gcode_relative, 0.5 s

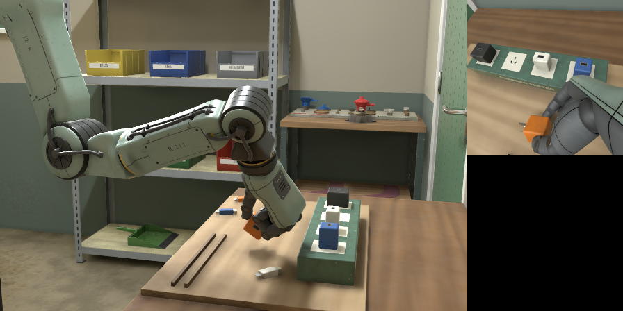R 530 16 877, -44 58 -68, 83 -3 -56, 18, tips 19 31 149, 20 83 150, 8 53 76, -13 50 69. Base. Camera 641 -974 1201, -16 97 -20, 99 16 1

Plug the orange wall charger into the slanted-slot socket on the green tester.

G91 G1 X7.6 Y22.7 Z2.5 A-19.7 B4.4 C-23.3 S3.1
M100 (ring) 0.0 1.5 -0.7
